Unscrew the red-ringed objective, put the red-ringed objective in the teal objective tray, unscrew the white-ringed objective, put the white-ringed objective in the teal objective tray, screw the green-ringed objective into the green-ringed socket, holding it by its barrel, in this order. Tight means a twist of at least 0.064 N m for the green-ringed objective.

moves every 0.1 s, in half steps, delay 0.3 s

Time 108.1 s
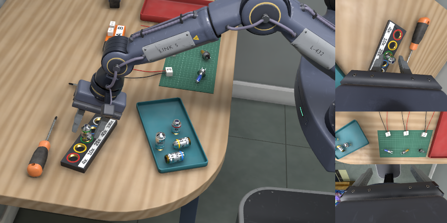C541 R541682559500600500506500600110e606598596 L465727487469595498407469480042e554636489

L502496500523424496500
L502496500517444497500
L502498500509472497500
L502498500502492498494
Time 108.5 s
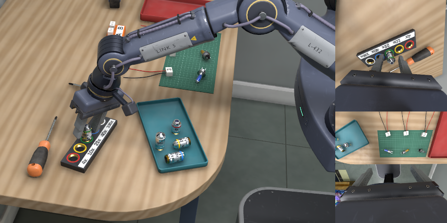C541 R541682559500600500506500600110e606598596 L465727487473596500441484421042e553639492

hold
L502498500500500502494
hold
L502498498500500500494
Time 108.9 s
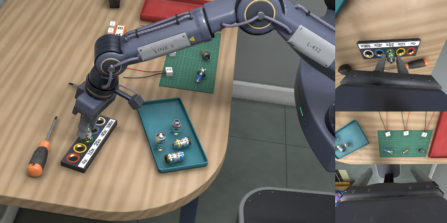C541 R541682559500600500506500600110e606598596 L465726487475597501457489410030e552639493

hold
L502498498500500500494
hold
L502498498498500502500
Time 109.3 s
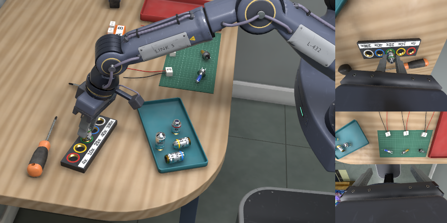C541 R541682559500600500506500600110e606598596 L465726487475597501457490410024e552639492

hold
hold
L502498498486542502500
L502498498475586502500
L502500498471602503500
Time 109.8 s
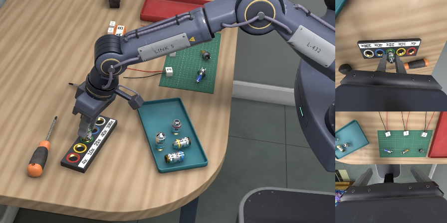C541 R541682559500600500506500600110e606598596 L465726487475597502457490410023e552639492

L500500498471602503500
L500500498471602503504
L500500498471604503500
L500500498471602505500
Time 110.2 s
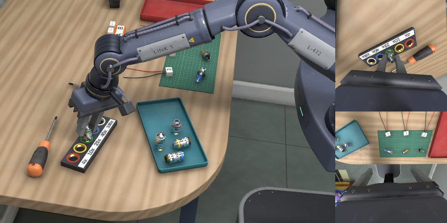C541 R541682559500600500506500600110e606598596 L465726487475597502415479452025e552639488

L500500498471602505500
L500500498473602503500
L500500498473604501500
L500502498473600501500
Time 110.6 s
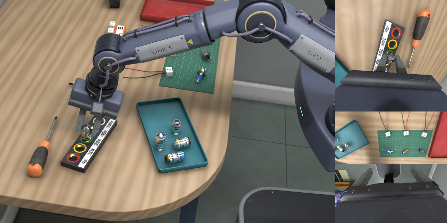C541 R541682559500600500506500600110e606598596 L465726487475597500407476528025e552638484

L500502498473600501500
L500502498473602501500
L500502498475602502504
L500500498475600502500
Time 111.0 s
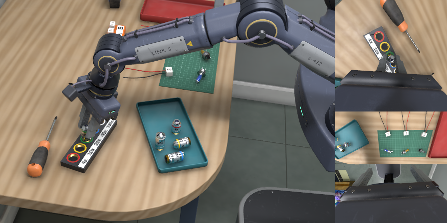C541 R541682559500600500506500600110e605598596 L465726487474597500455488588024e552638479

L500500498473602501500
L500500498471600501500
L500500498469602503500
L500500498469602505500
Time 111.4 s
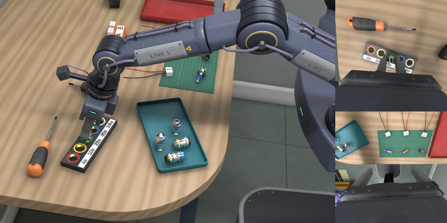C541 R541682559500600500506500600110e605598596 L465726487474597502529505596023e552639474

L500500498469602505500
L500500498471602505504
L500500498471602503500
L500500498471602503500
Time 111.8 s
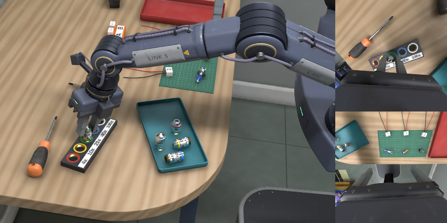C541 R541682559500600500506500600110e606598596 L465726487475597502586521546025e551641470

L500502498473600505500
L500502498475600504500
L500502498473602503500
L500502498473600503500
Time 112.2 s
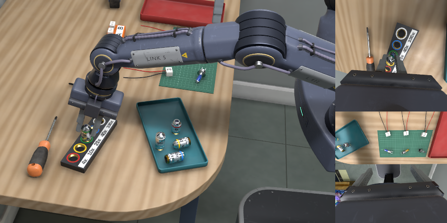C541 R541682559500600500506500600110e606598596 L465726487476597501592524470025e551643467

L500502498475594502510
L500502498484562501508
L502498502494526501500
hold
